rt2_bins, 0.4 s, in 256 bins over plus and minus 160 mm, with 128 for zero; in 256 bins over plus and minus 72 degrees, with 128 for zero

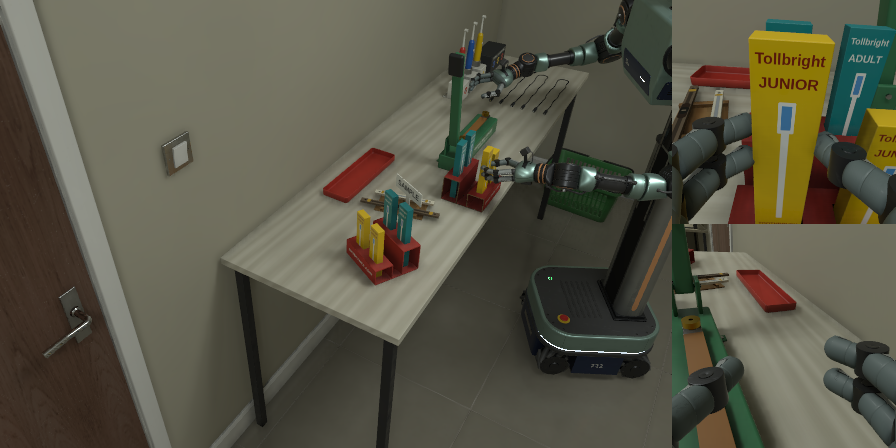R 537 -314 169, 82 52 -24, 56 -81 17, 51, tips 0 -35 146, 12 34 147, -12 34 147. L 567 195 144, 85 -48 -21, -49 -87 1, 35, tips 0 26 146, 12 -26 146, -12 -26 146. Base. Camera 952 1785 1130, 5 -79 -61, -100 -6 0

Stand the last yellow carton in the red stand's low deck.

0 128 128 128 128 128 128 149 128 128 128 128 128 128 128 128 128 129 128 124 128 128 128 215 128 128 128 128 128 128 128 128 128 128 128 128
